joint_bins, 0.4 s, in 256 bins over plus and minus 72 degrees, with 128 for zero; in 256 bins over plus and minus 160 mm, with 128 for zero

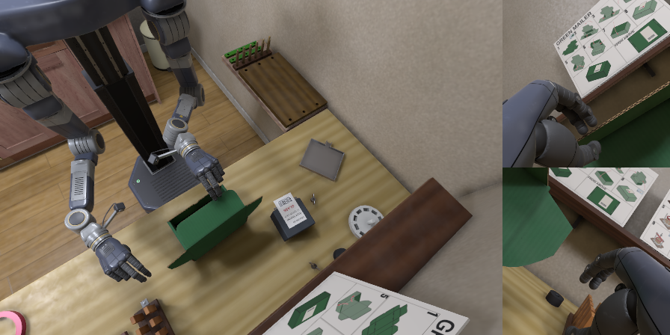R joints 0 5 24 88 79 -37 -81, 586 -257 124, 75 17 -65, 63 14 76, 55, tips 15 11 124, 24 82 126, 6 82 125, -10 41 66, -21 39 59. L joints 2 10 -39 106 -61 -43 59, 556 35 255, 83 -1 -56, -56 0 -83, 15, tips 15 -32 124, 23 -64 125, 7 -61 125, -10 -40 66, -21 -39 59. Torso joints 658. Base. Camera 777 -69 953, -29 32 -90, 62 78 7

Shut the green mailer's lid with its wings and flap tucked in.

128 128 128 128 128 128 128 147 128 128 128 128 128 128 128 128 128 128 128 128 128 128 128 143 108 136 150 157 141 92 36 128 128 128 128 129 128 128 128 129 128 128 128 128 128 128 128 128 128 128
